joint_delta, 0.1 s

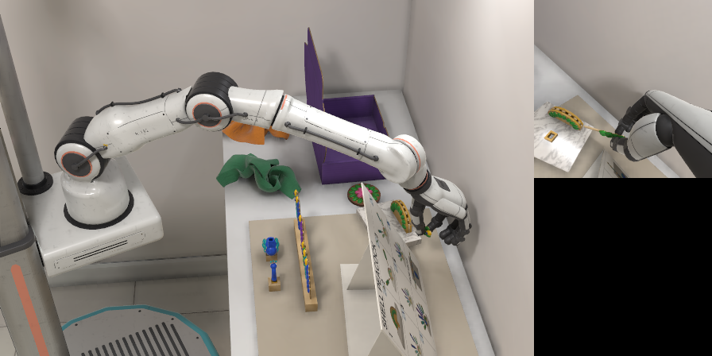R joints 38 56 54 9 53 -51, 738 -424 120, -9 8 -99, 97 -20 -10, 16, tips 29 52 177, 30 76 176, 6 102 178, -17 103 172, -39 106 155. Torso joints 538. Base. Camera -169 -1510 1440, 32 70 -64, 90 -44 -3

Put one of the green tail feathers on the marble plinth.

R501504500508494500485t501516495i499487495l500500500 B500500500
